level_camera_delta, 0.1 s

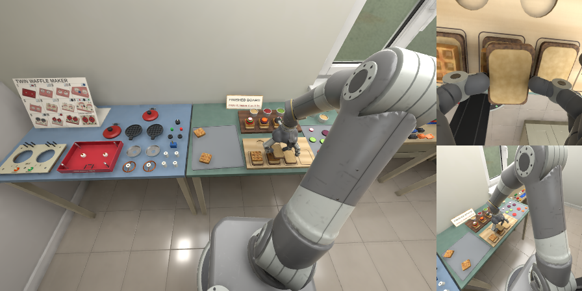R 314 696 503, 3 100 1, 100 -3 9, 46, tips 0 -36 160, 30 95 176, 0 34 161, -30 95 176. Base. Camera 778, 0 79 61, 100 0 0

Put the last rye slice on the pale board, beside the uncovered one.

R554500500500502500485t500502499i500500500m500496499r500501500 B500500500
